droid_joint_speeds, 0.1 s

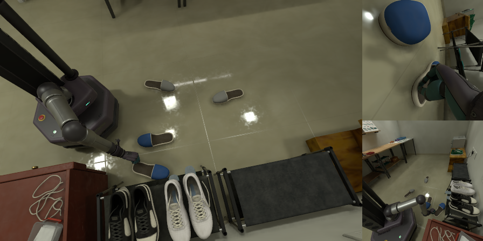R joints 6 79 2 99 -22 -45 -46, 560 5 29, 41 -32 -85, 62 78 1, 0, tips 15 43 123, 16 57 125, 7 44 71, -10 40 62, -21 39 57. Torso joints 80. Base. Camera 954 119 1308, -26 25 -93, 76 65 -3

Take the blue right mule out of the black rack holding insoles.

[0.01, 0.03, -0.05, 0.39, 0.06, -0.41, -0.13, 0.99, 0.000, 0.000, 0.000, 0.000, 0.000, 0.000, 0.000, 0.000, 0.000, 0.000, 0.000, 0.000, 0.000, 0.000, 0.000, 0.000, 0.000, 0.000, 0.00]
